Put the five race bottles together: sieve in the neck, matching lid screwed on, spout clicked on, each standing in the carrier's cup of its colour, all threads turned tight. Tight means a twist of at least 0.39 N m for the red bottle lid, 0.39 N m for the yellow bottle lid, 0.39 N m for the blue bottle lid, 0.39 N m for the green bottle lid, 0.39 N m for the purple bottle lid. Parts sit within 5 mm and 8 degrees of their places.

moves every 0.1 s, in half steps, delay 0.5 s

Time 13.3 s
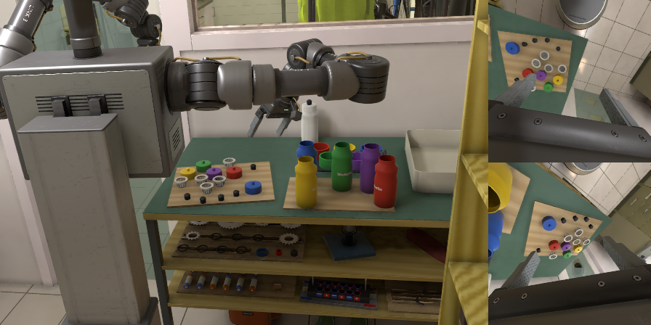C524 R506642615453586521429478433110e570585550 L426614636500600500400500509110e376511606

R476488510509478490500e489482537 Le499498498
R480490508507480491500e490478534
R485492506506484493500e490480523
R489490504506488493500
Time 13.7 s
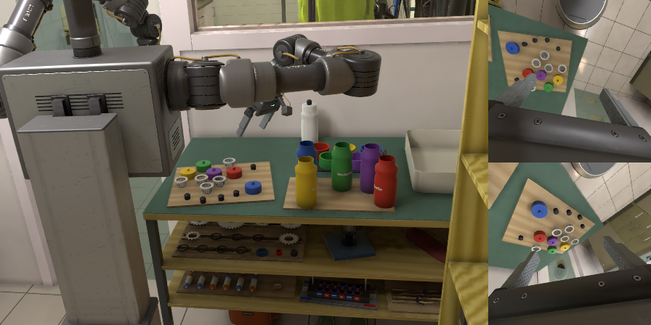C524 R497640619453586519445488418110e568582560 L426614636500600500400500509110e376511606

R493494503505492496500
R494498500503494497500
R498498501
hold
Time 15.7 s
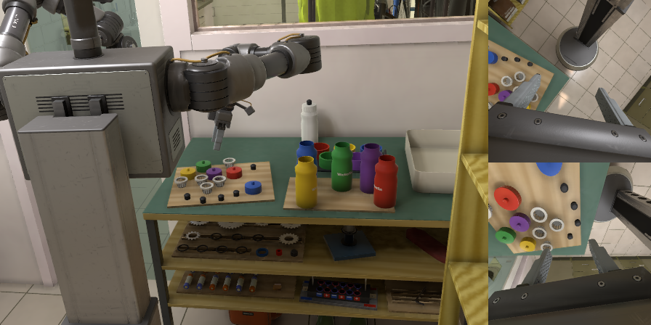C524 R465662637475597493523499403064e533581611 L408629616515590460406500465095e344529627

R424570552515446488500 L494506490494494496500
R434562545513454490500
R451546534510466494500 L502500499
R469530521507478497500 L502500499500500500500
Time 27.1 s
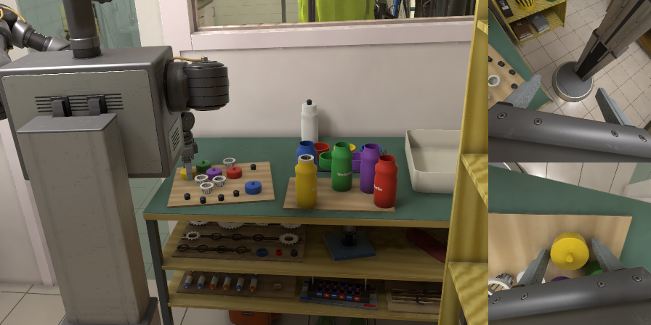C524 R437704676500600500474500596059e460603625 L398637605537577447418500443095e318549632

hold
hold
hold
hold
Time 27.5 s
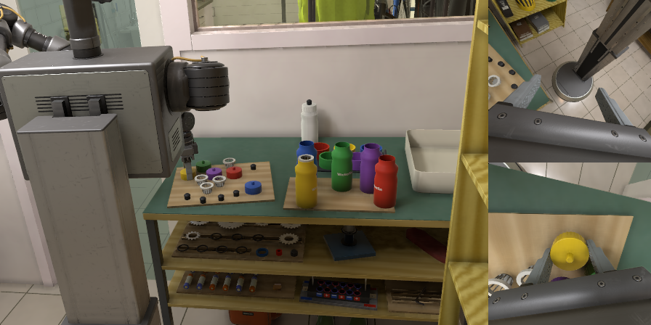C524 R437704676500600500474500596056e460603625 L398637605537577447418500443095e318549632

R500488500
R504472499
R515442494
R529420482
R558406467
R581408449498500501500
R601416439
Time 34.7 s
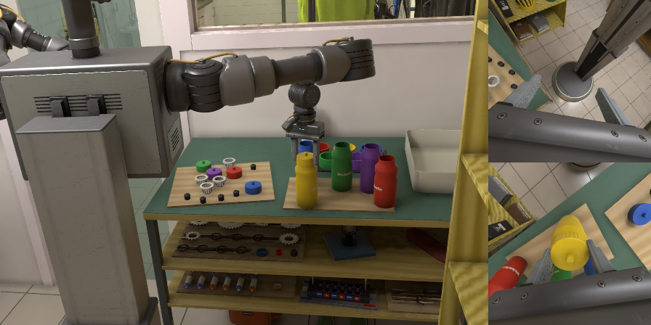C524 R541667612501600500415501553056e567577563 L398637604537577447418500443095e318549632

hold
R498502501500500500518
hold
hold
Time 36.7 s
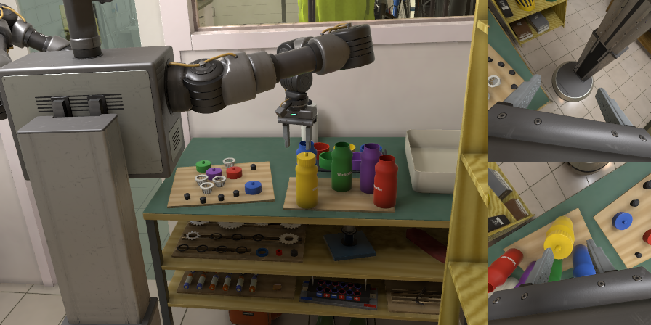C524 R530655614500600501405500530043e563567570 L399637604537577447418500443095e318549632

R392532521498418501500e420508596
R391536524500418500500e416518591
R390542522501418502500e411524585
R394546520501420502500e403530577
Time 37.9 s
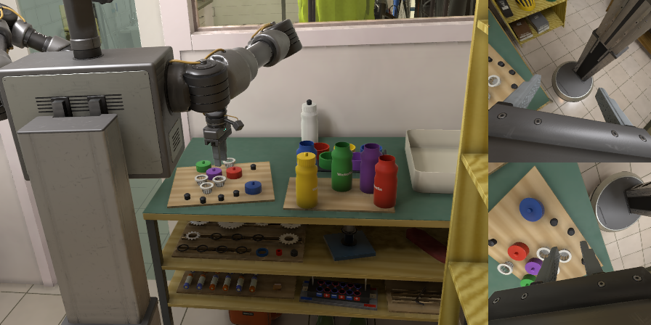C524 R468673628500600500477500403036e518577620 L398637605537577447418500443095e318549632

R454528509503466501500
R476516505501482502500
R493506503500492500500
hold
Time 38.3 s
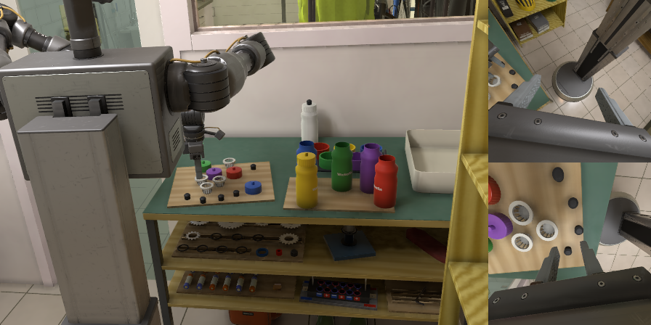C524 R449686632500600500525500403036e499585627 L398637605537577447418500443095e318549632

hold
R500500500
R499502498
R499514498
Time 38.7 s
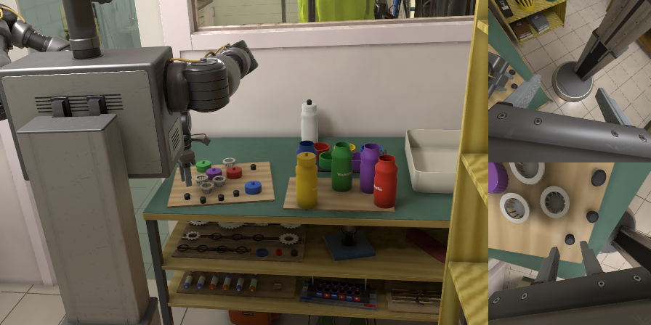C524 R441691633500600500545500411036e492588628 L398637605537577447418500443095e318549632

R499530496
R499548496
R497558499501498502500
R498552501
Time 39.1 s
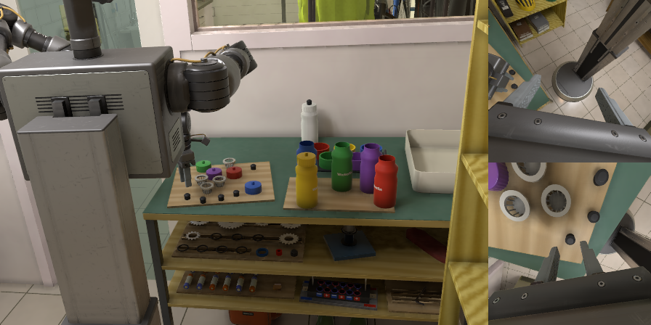C524 R441691633500600500546500411036e492588628 L398637605537577447418500443095e318549632

R500536500500500500463e492522497
R500520500500500500500
R499510498
hold
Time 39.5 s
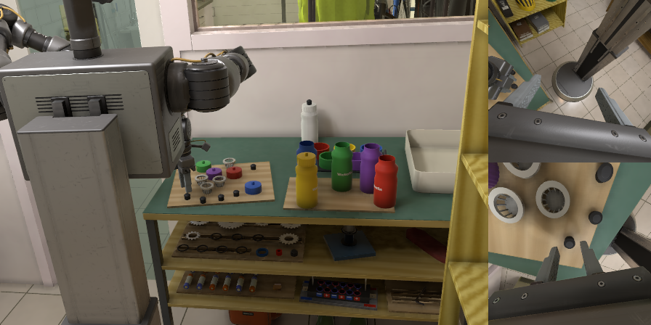C524 R441699633500600500546500411036e490595627 L399637605537577447418500443095e318549632

R499504498
hold
hold
hold
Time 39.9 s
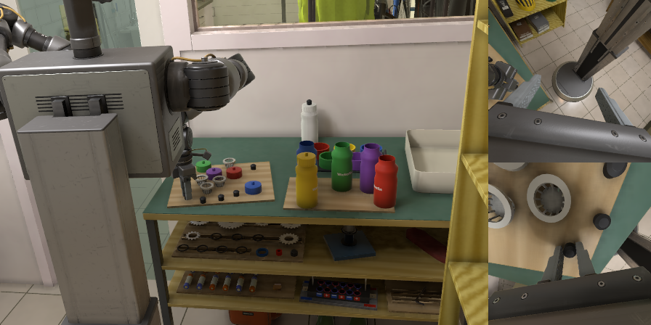C524 R441704633500600500546500411020e489598627 L398637605537577447418500443095e318549632

hold
R499490498
R502472499500498500500
R514440499500490500500
R530416495500478500500
R558404488500458500500
R581404481500440500500e581404487
R599414478500426500500e596408475
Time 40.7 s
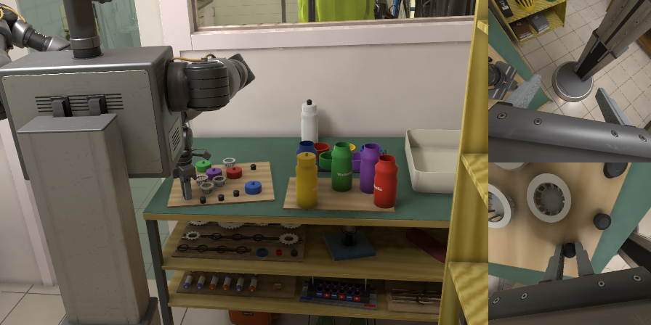C524 R441703633500600500546500411020e490596627 L399637605537577447418500443095e318549632

R605424478498420501500e594416465
R610436478497418499500
R610438478499416498500
R610444478500416500500
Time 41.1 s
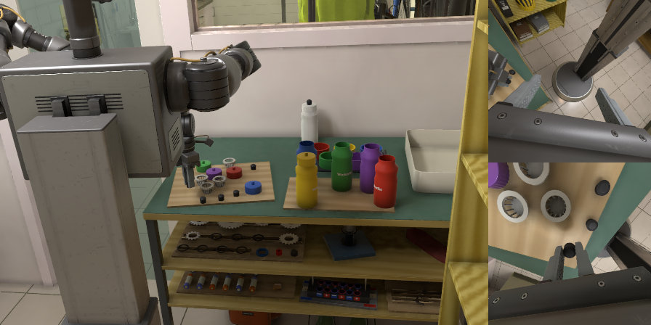C524 R448687632500600501562501422020e501582626 L398637605537577447418500443095e318549632

R611448476500414500500e612472424
R613454477500414500500e611482416
R615458476500412500500e603486408
R615464476499410498500e599496403
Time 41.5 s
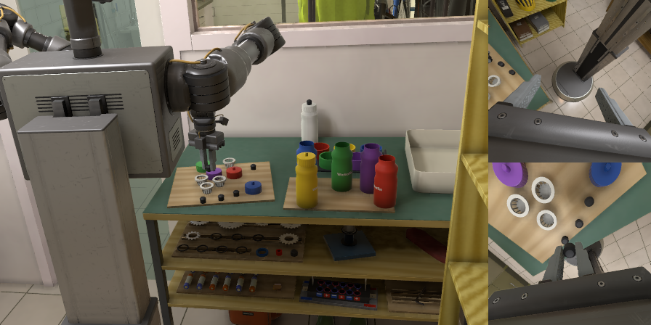C524 R468673627500600500593501464020e520567618 L399637605537577447418500443095e318549632

R615470476499410498500
R618474477499408498500
R616480478500410500500
R618486477500408500500
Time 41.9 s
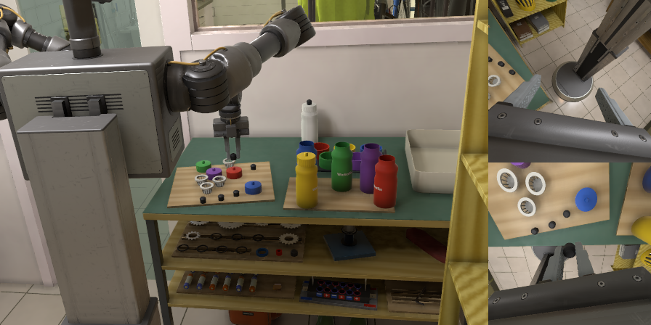C524 R489663623499600501598500519020e541562602 L398637605537577447418500443095e318549632

R617490475500410500500
R608494479500416500500
R593496480500426500500e527510433
R568496486501444497500
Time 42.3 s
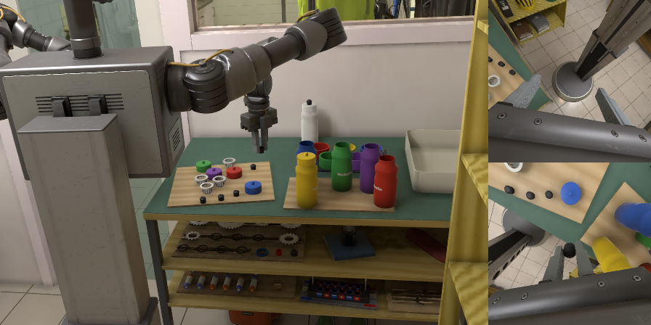C524 R512658618500600500571500571020e557563582 L399637605537577447418500443095e318549632

R542498492501464497500
R518498497499482498500
hold
hold
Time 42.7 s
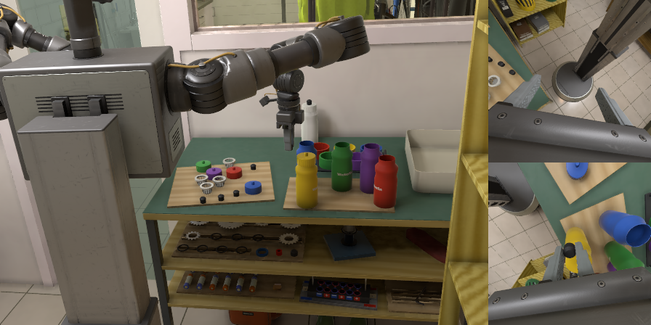C524 R533656614499600500522500598020e565566565 L399637605537577447418500443095e318549632

R500500500
hold
R500506500
R500516500
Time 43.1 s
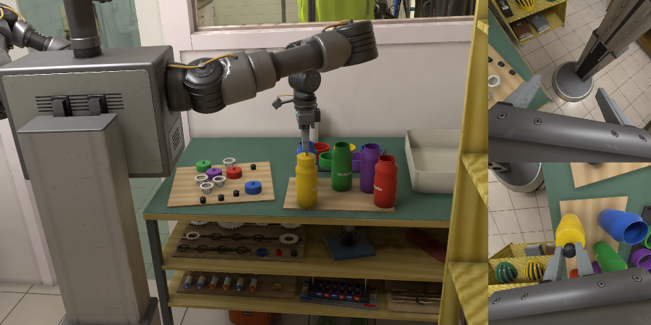C524 R541655612500600500500500600020e566566561 L399637605537577447418500443095e318549632

R503524501502500499500
R503526501
R501524502
R499520498
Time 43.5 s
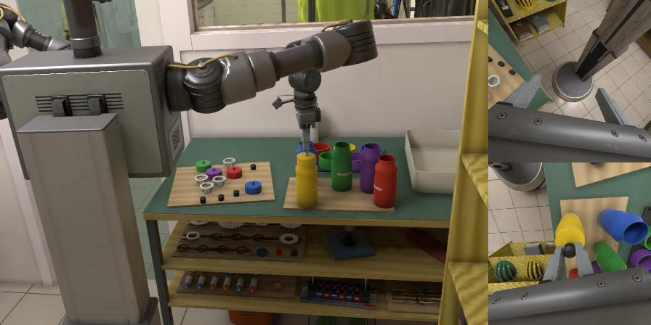C524 R541656612500600500499500600020e566566561 L399637605537577447418500443095e318549632

R500518500
R500522500
R502524499
hold
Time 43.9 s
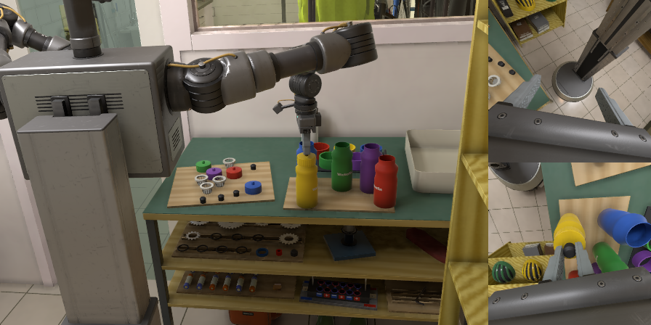C524 R541660612500600500499500600020e566568562 L399637605537577447418500443095e318549632

R503518497
R503506497e501510497
R503500497e502510495
hold
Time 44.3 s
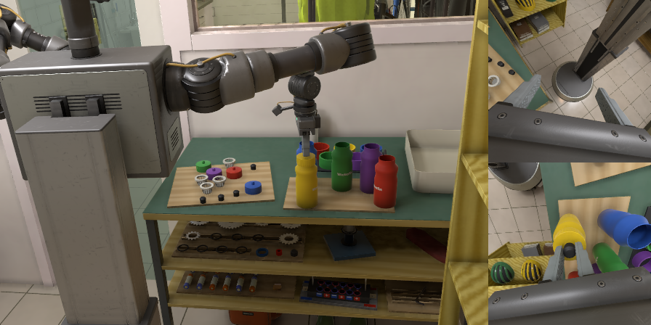C524 R541661613501600502499498600020e566568563 L398637604537577447418500443095e318549632

hold
hold
hold
hold
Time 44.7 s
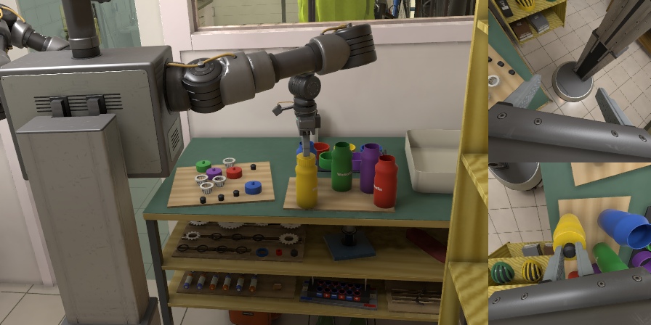C524 R541660612500600501499499600020e567569562 L398637605537577447418500443095e318549632

R500508500498500501500
R500516500
R499526498
R499532498
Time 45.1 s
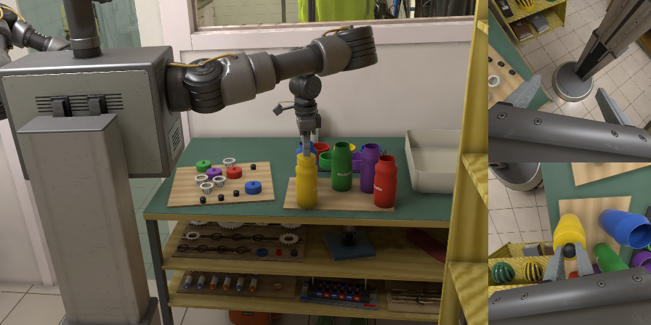C524 R541660612500600501499499600020e567570562 L398637605537577447418500443095e318549632

R501534497
hold
hold
hold
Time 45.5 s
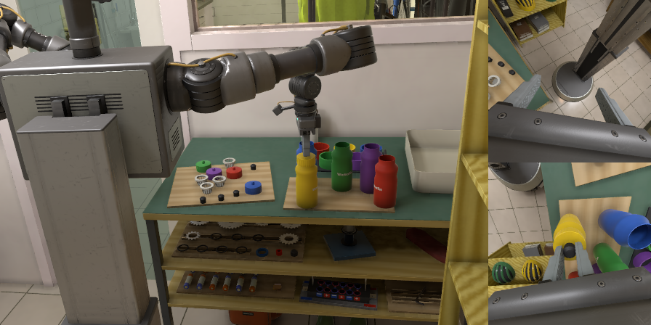C524 R541661612500600501499499600020e567570562 L398637604537577447418500443095e318549632

hold
hold
hold
R504518499
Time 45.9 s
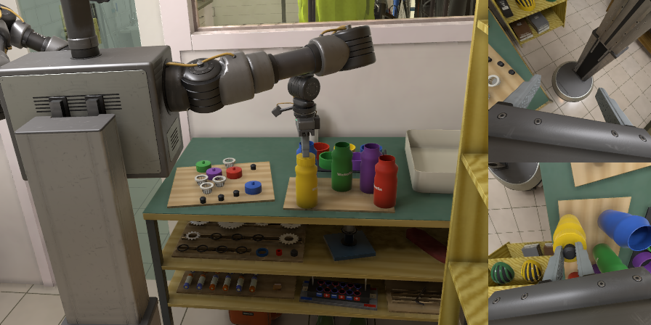C524 R541662612500600501499499600020e567570563 L398637604537577447418500443095e318549632

R504510499
R504502499
R504496499
R502494499
hold
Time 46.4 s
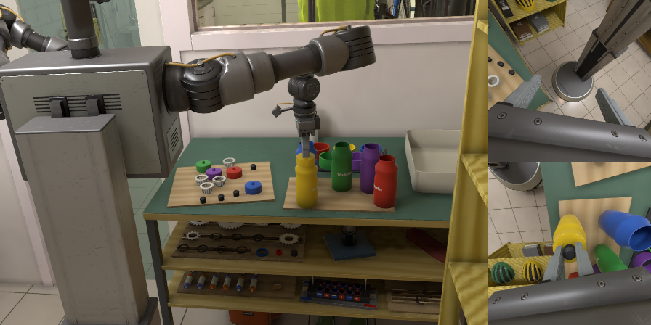C524 R540661612500600501499499600020e567570563 L398637604537577447418500443095e318549632

hold
hold
hold
hold
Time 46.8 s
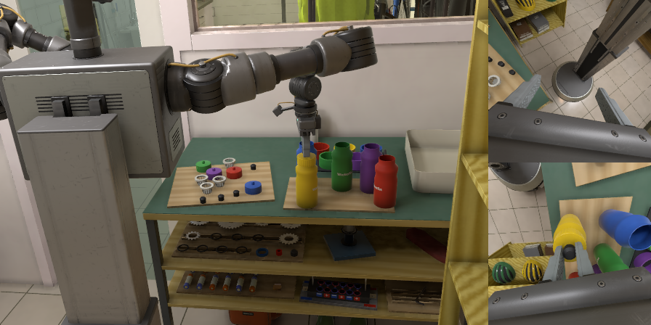C524 R541661612500600500499500600020e567570562 L399637605537577447418500443095e318549632

R502502499500500500517
hold
hold
hold
hold
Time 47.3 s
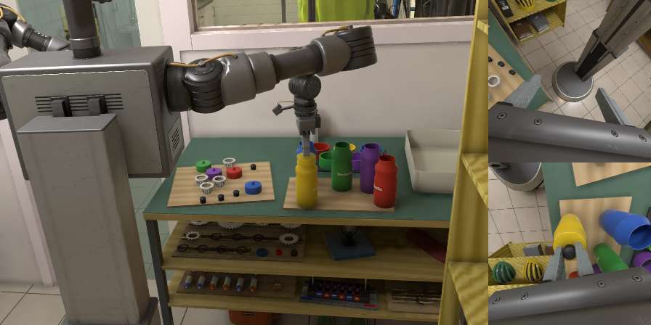C524 R541660612500600500499500600020e567570562 L398637605537577447418500443095e318549632

hold
R498494501
R498482501
R498472501
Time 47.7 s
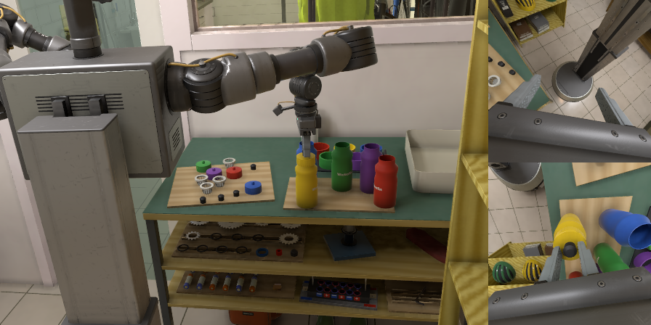C524 R541661612500600500499500600037e567570562 L399637605537577447418500443095e318549632

R500470500
R499476498
hold
hold
R501500502
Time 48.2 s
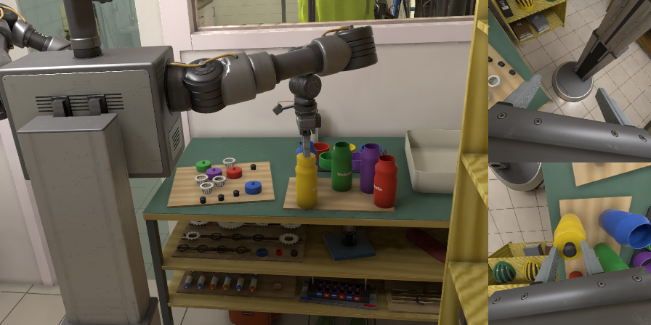C524 R541659612500600500499500600037e567569562 L399637605537577447418500443095e318549632

R501500502500500500463
hold
hold
hold
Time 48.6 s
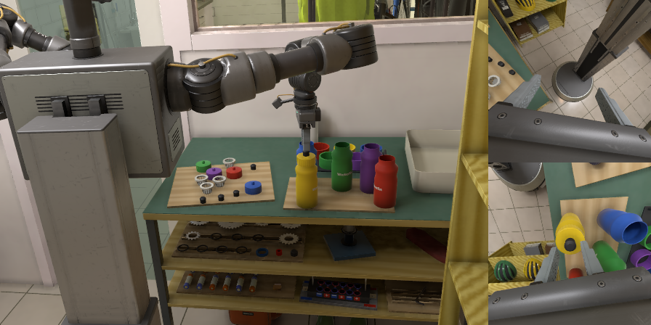C524 R541655612500600500499500600037e567568561 L398637605537577447418500443095e318549632

hold
hold
hold
hold
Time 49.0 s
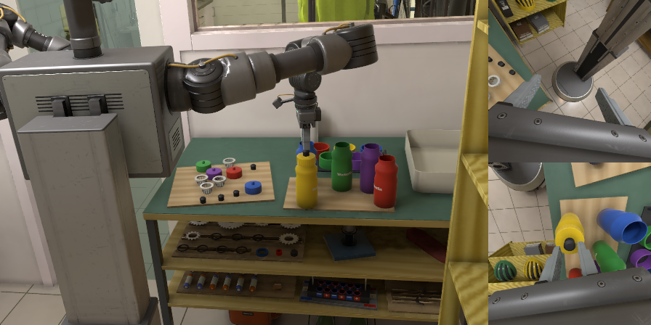C524 R541655612500600500499500600013e567568561 L399637605537577447418500443095e318549632

R499510498
R499520498501500502500
R499528498
R500528500
hold
R502526499
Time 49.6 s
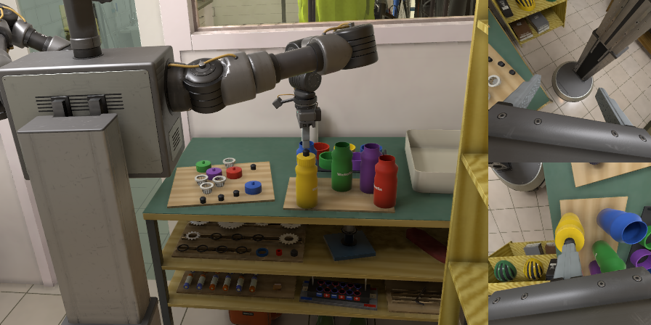C524 R541655612500600500499500600000e567568561 L399637605537577447418500443095e318549632

hold
hold
R503526497
hold
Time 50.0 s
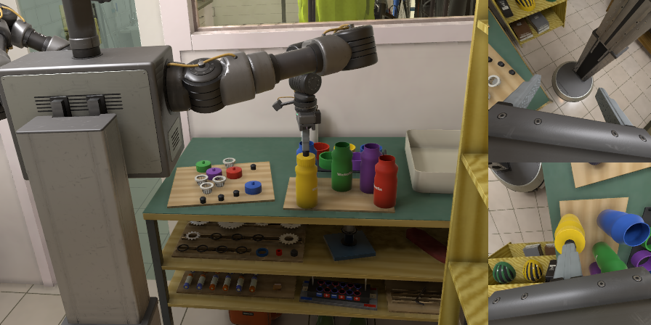C524 R541657612500600501500499600000e567569561 L398637604537577447418500443095e318549632

hold
R504530499
R504534499
R504538499
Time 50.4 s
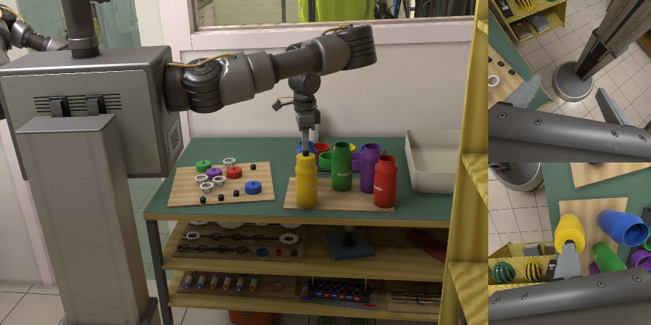C524 R541657612500600501499499600000e567569561 L398637604537577447418500443095e318549632

R504540499
hold
hold
hold
R506530493494500502500
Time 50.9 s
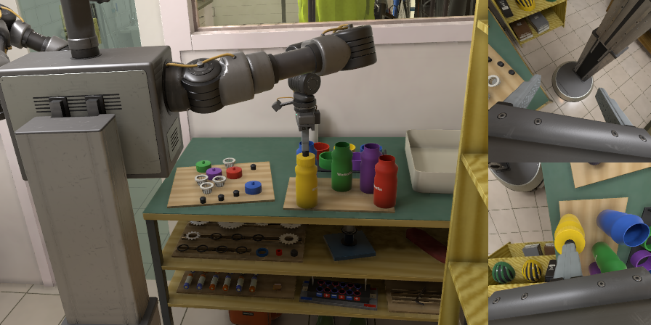C524 R541657613500600501500499600000e567569561 L398637604537577447418500443095e318549632

R508520493493500503500
R508510493
R509502494496500501500
R507500495
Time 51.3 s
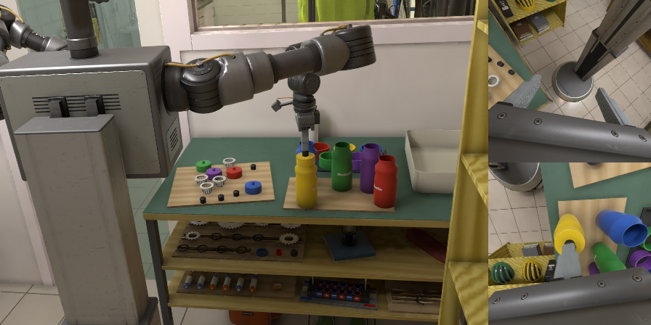C524 R540657613500600502499498600000e567569562 L398637604537577447418500443095e318549632

hold
hold
hold
hold
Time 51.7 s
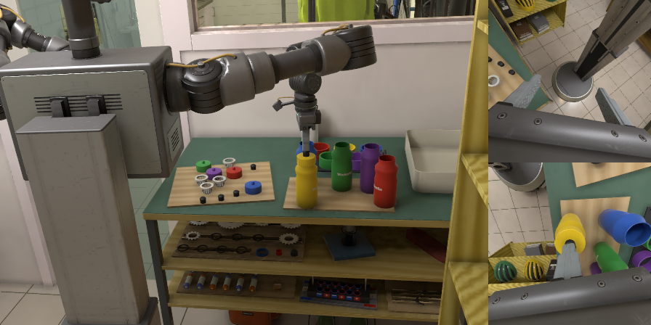C524 R541657612499600499499501600000e567569561 L398637605537577447418500443095e318549632

hold
R501490502
R500478500502500499500e499486496
R498462501502496499500
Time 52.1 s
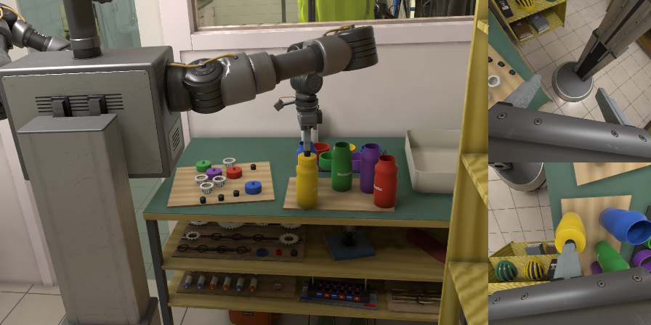C524 R542657611499600499500501600000e567569561 L398637605537577447418500443095e318549632

R497456499502492499540
R496470501500480500540
R497494503500470500540
R497510503500468500540
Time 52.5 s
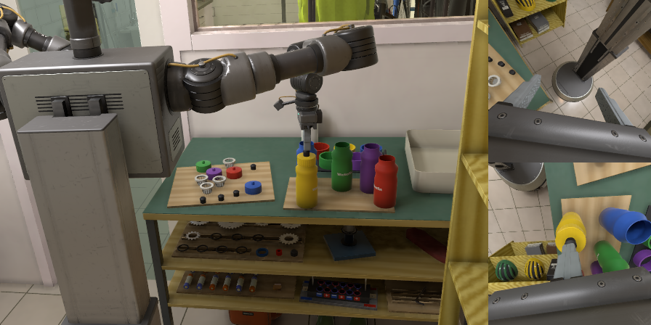C524 R542655612500600499500501600000e567568561 L399637605537577447418500443095e318549632

R499512503500472500540
R498506501500484500540
R498502501500492500531
hold
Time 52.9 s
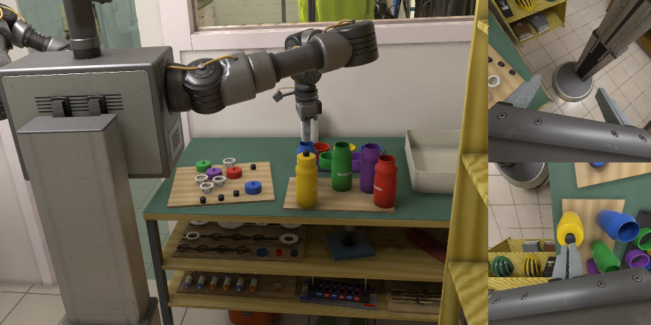C524 R541650612500600500488500599016e567566560 L398637605537577447418500443095e318549632

hold
hold
R502514499
R501532497
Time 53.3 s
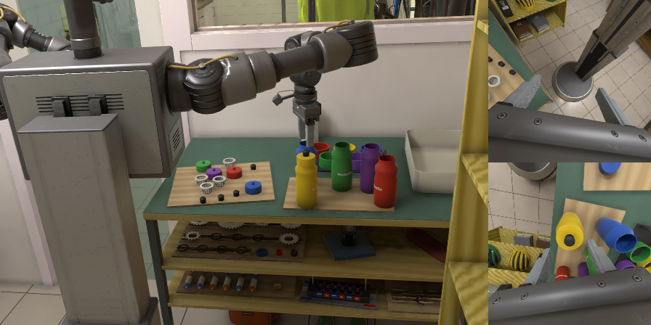C524 R541651612500600500475500597073e567566561 L399637605537577447418500443095e318549632

R501556497
R499570498502502499500
R500562500
R500544500502500499460
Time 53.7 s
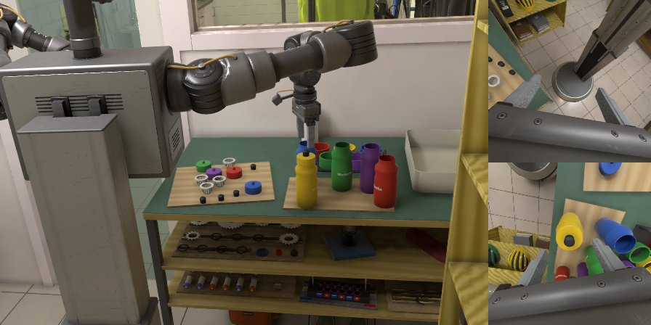C524 R541652613500600500475500597076e567567561 L399637605537577447418500443095e318549632

R500524500500500500460
R500512500500500500460
R500504500500500500460
R500504500500500500490
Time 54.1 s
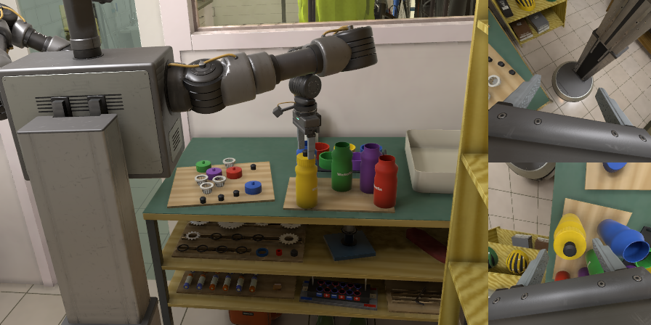C524 R541663612500600500476500597076e567571563 L399637605537577447418500443095e318549632

R500504500500500500490
R500504500500500500490
hold
hold
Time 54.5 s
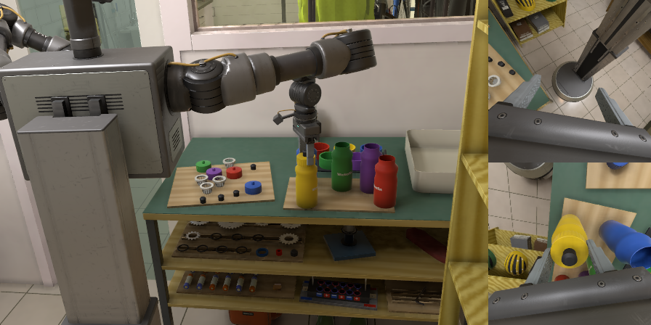C524 R541666612500600500475500597057e566572563 L398637605537577447418500443095e318549632

hold
R500492500e501490497 L510504505497494499500
R496478501 L526508511494488496500
R480458508500498500500 L549516521487478490500
R453446518500494500500 L572524530483468485500
R417444530500490500500 L592530543481456479500
R392452543500488500500e458456583 L606534551479450474500
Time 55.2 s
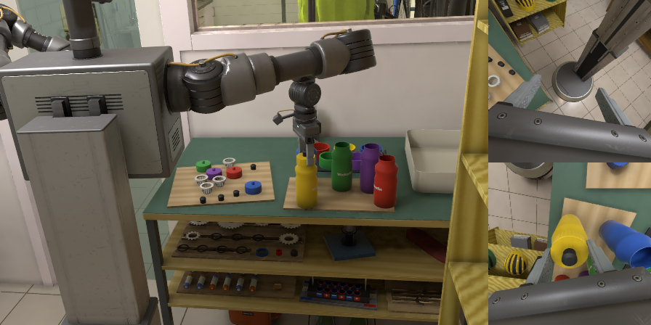C524 R541666612500600500475500597057e566572563 L399637605537576447418500442095e318550632

R377462548498488501500 L613536557480446471500e510618515
R375464549498488501500 L613536559481446469500e518620512
R373464550500488500500 L614534560485446467500e521622505
R375464547500486500500 L615536558489446466500e527630498
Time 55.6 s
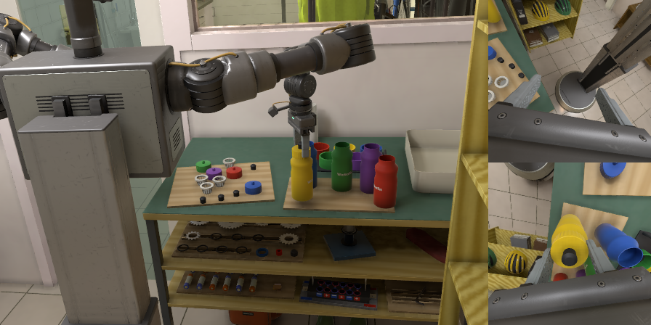C524 R534657615500600501472500596057e564567568 L412641610553568449431500428095e318562636

R373464548501486502500 L615534558492444464500e539638489
R376468547501488502500 L609536558494446464500e548640481
R388470542500488500500 L597532556496450467500
R403472536500490500500 L584528551497456471500
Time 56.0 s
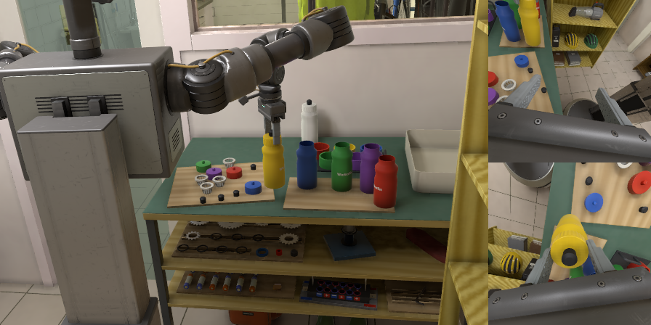C524 R510650625501600500465500594057e552559588 L433648621580549464459500409095e322584638

R431480527500492500500 L561518536500466478500
R457488517 L539512523501478487500
R481494505 L520504512502488493500
R494498500
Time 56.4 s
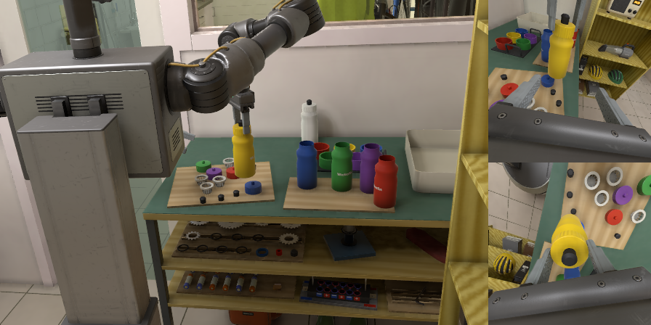C524 R487644634501600500457500590057e535552604 L454655631596528492492500400095e330609636

hold
hold
L500500500
L508502499
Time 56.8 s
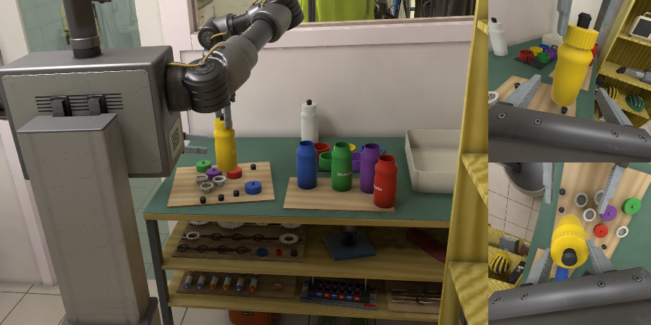C524 R476641638501600500454501589057e526550610 L463658637598518508508499400095e337621632

L524506501502500499500
L546508503
L569512505
L574512507
L560512504
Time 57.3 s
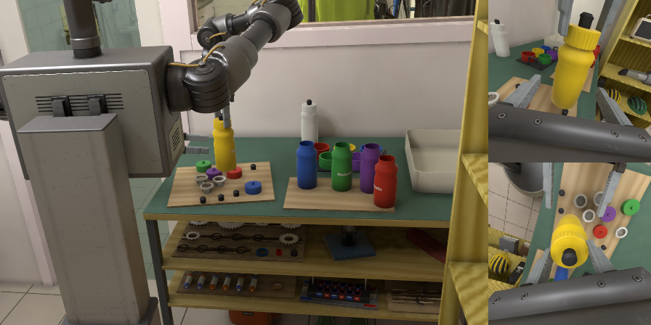C524 R476641638501600500454500589057e526550610 L464658637598517509509500400095e337622631

L536508503501500502466
L517504500
hold
L502498499
